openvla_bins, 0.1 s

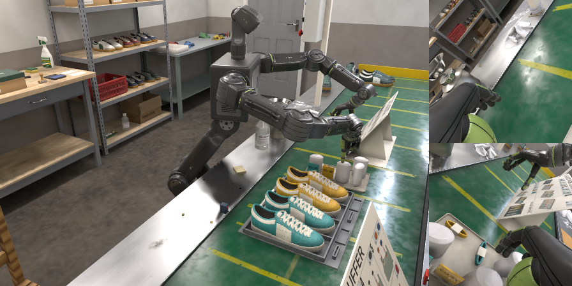R 560 56 1514, 2 89 45, 43 -42 80, 54, tips 15 12 124, 23 81 126, 7 81 125, -10 40 66, -22 39 60. L 666 -103 1814, -2 91 42, 55 36 -75, 94, tips 15 7 124, 21 -101 126, 4 -101 125, -13 -102 121, -28 -99 105. Base. Camera 837, -1 -90 -43

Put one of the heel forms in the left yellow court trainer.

127 131 127 127 129 128 144 128 128 128 128 128 128 128 128 128 128 128 128 128 128 128 128 128 128 128 128 128 250 128 128 128 128 128 128 128 128 128 128 128 128 128 128 128 128 128 128
